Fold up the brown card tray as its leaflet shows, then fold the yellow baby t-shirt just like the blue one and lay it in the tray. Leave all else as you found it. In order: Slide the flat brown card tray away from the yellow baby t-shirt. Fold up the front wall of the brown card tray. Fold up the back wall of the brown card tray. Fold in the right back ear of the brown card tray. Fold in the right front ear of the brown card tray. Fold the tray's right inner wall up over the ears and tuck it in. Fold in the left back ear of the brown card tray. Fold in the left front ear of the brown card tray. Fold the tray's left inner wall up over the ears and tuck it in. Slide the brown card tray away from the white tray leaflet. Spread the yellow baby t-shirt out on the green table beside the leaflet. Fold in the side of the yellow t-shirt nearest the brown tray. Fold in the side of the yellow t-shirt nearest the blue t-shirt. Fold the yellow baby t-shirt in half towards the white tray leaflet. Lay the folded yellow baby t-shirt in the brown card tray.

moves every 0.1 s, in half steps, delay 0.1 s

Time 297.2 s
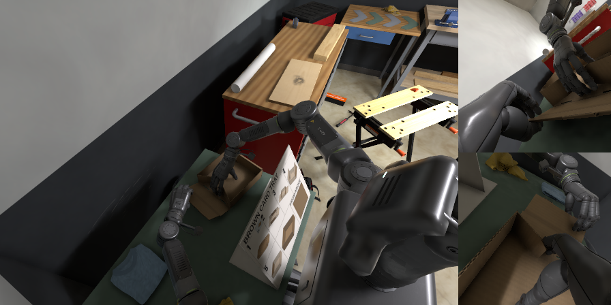C549 R493716388509598485433495426096t515487623i521606624m504607626r487607622l471607601e567631407 L453706369503579562487561422007t515464624i521444625m504441625r487436621l472439610e482679254

R506506498m499495501l501495503 L505486503495500504500
Rt501503501 L504486502495500504500
Rl501496502 L505486503497498503500
Rm499494501l500499501 L505486503497498503500
L505486503495500504500
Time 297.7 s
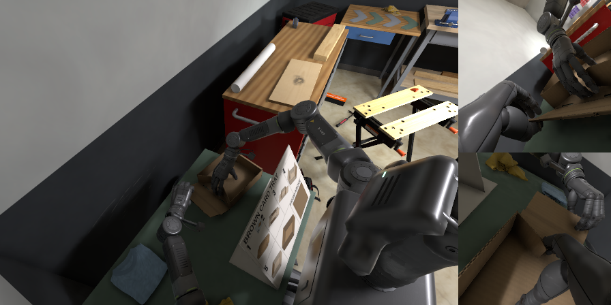C549 R493716388509598485433495426096t515487623i521606624m504607625r487607622l473601604e568631407 L454704371500581559485558420007t514465624i521444625m504441625r487436621l472439610e480677253

Rl500501500 L505486503495500504500
Rl500501499 L505486503495500504500
Rl500502499 L505488503495500504500
L505484503495498504500
L507484505497498503500e489486502
